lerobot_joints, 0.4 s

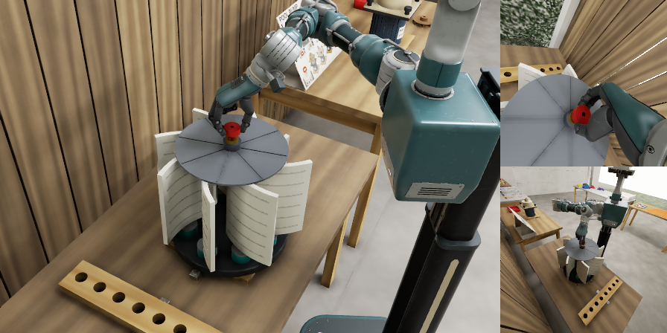R joints 91 63 -79 136 65 -83 67, 442 -137 1074, 0 1 -100, 99 11 0, 30, tips 14 22 124, 24 67 125, 5 68 125, -10 42 56, -22 41 51. Torso joints 714. Base. Camera 416 863 1801, -2 -76 -64, -100 -1 4
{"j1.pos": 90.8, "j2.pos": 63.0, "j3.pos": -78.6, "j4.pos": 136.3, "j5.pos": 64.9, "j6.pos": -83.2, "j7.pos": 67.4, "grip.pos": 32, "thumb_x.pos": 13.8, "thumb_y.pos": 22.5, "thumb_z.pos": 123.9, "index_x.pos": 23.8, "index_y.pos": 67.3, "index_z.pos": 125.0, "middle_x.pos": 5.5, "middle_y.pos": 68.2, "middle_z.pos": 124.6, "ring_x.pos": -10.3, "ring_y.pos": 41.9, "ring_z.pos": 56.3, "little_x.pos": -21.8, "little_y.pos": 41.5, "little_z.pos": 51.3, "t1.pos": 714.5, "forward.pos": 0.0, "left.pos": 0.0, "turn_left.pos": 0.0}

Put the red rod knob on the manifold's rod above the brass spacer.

{"j1.pos": 102.1, "j2.pos": 45.5, "j3.pos": -91.2, "j4.pos": 131.3, "j5.pos": 70.0, "j6.pos": -110.8, "j7.pos": 120.0, "grip.pos": 16, "thumb_x.pos": 17.0, "thumb_y.pos": 46.1, "thumb_z.pos": 117.3, "index_x.pos": 22.0, "index_y.pos": 54.6, "index_z.pos": 121.3, "middle_x.pos": 5.4, "middle_y.pos": 57.8, "middle_z.pos": 120.8, "ring_x.pos": -10.1, "ring_y.pos": 41.8, "ring_z.pos": 56.3, "little_x.pos": -21.3, "little_y.pos": 41.0, "little_z.pos": 51.7, "t1.pos": 712.3, "forward.pos": -0.1, "left.pos": 0.1, "turn_left.pos": 0.0}
